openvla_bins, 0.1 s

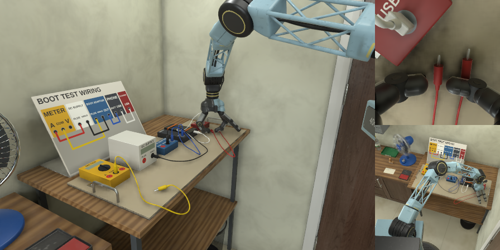R 125 34 1283, 3 94 35, 99 -9 15, 22, tips 0 -24 158, 30 125 157, 0 21 160, -30 125 156. Base. Camera 452, 0 -95 -32

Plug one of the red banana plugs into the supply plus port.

128 128 128 128 128 128 38 128 128 128 128 128 128 128 128 129 128 128 128 128 128 128
